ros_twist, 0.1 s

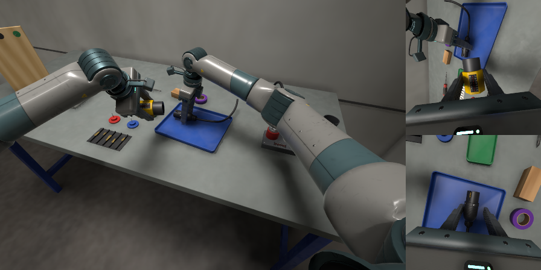R 787 -195 845, 12 14 -98, 77 -64 0, 61. L 709 -43 971, 46 -32 -83, -80 24 -54, 54. Camera 134 -29 1385, 67 -25 -70, -34 -94 0

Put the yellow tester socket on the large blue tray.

right_twist: {linear: {x: -0.029, y: -0.034, z: 0.195}, angular: {x: 0.00, y: 0.00, z: 0.00}}
right_gripper: {position: 0.061}
left_twist: {linear: {x: 0.000, y: 0.000, z: 0.000}, angular: {x: 0.00, y: 0.00, z: 0.00}}
left_gripper: {position: 0.044}
